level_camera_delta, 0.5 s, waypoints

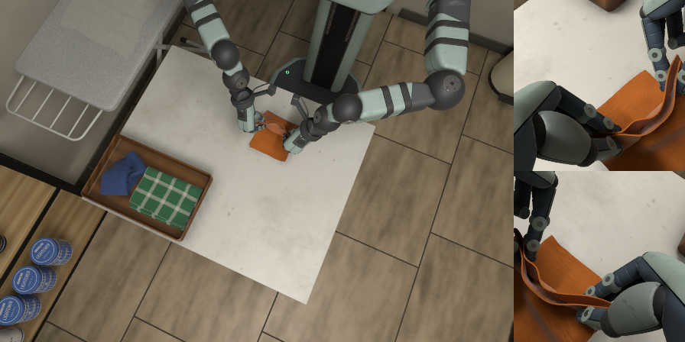R 7 990 418, 48 85 20, -30 38 -88, 0, tips 13 30 105, 20 40 105, 6 40 106, -8 36 47. L 85 988 379, -13 85 51, 53 -37 76, 0, tips 12 -29 106, 21 -38 104, 5 -41 106, -9 -36 46. Base. Camera 1065, -1 96 27, 100 1 0

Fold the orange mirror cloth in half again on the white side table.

R485547472523515488500t502521492i496492496m497489493r500499501 L485546470523485489500t503477491i495509496m499511494r500500500 B500500500
